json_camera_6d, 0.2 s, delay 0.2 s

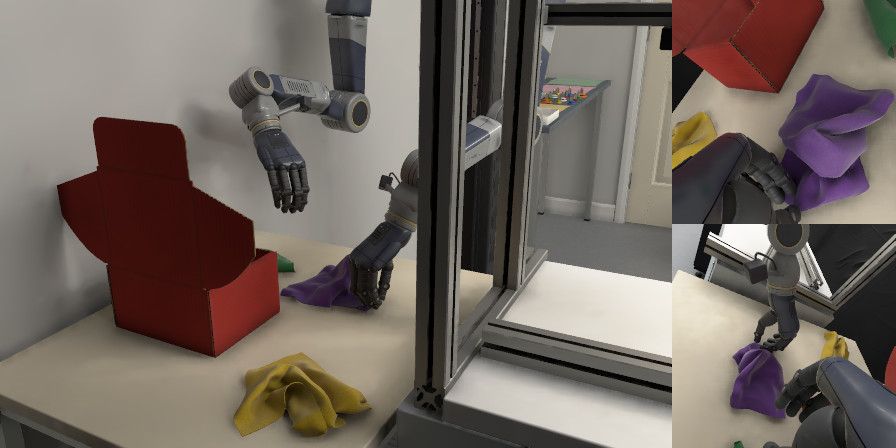R -86 -43 1309, 4 94 33, 52 27 -81, 33, tips 15 23 125, 21 71 125, 4 71 126, -13 71 122, -28 74 109. L 69 127 1209, 12 92 38, 90 -26 35, 8, tips 15 -36 124, 21 -58 125, 4 -58 125, -13 -59 122, -28 -61 109. Base. Camera 549, -3 -94 -34
{"right": {"position": [-0.086, -0.043, 1.309], "rotation": [0.854, -0.206, 0.477, 0.518, 0.266, -0.813], "gripper": 0.033, "thumb": [0.015, 0.023, 0.125], "index": [0.021, 0.071, 0.125], "middle": [0.004, 0.071, 0.126], "ring": [-0.013, 0.071, 0.122], "little": [-0.028, 0.074, 0.109]}, "left": {"position": [0.069, 0.127, 1.209], "rotation": [-0.416, -0.304, 0.857, 0.902, -0.257, 0.347], "gripper": 0.008, "thumb": [0.015, -0.036, 0.124], "index": [0.021, -0.058, 0.125], "middle": [0.004, -0.058, 0.125], "ring": [-0.013, -0.059, 0.122], "little": [-0.028, -0.061, 0.109]}, "base": [0.000, 0.000, 0.000]}

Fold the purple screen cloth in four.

{"right": {"position": [-0.066, 0.009, 1.289], "rotation": [0.746, -0.253, 0.616, 0.663, 0.200, -0.721], "gripper": 0.025, "thumb": [0.015, 0.028, 0.125], "index": [0.021, 0.069, 0.125], "middle": [0.004, 0.068, 0.125], "ring": [-0.013, 0.066, 0.122], "little": [-0.028, 0.067, 0.109]}, "left": {"position": [0.071, 0.131, 1.211], "rotation": [-0.416, -0.303, 0.858, 0.901, -0.266, 0.342], "gripper": 0.009, "thumb": [0.015, -0.035, 0.124], "index": [0.022, -0.061, 0.127], "middle": [0.004, -0.058, 0.125], "ring": [-0.013, -0.059, 0.122], "little": [-0.028, -0.062, 0.109]}, "base": [0.000, 0.000, 0.000]}
